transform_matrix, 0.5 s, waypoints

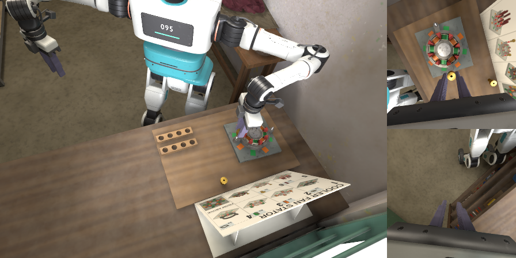R 359 -390 191, 0 0 -100, 28 96 0, 32. L 342 377 121, -1 0 -100, 91 41 -1, 25. Base. Camera 864 279 900, -51 -9 -85, -29 95 8
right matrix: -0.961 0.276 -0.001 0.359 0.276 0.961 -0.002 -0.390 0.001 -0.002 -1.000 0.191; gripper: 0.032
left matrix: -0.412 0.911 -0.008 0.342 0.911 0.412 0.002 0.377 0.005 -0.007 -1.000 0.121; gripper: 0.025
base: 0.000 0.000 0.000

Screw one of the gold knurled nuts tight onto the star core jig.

left matrix: -0.412 0.911 -0.008 0.342 0.911 0.412 0.002 0.377 0.005 -0.006 -1.000 0.120; gripper: 0.000
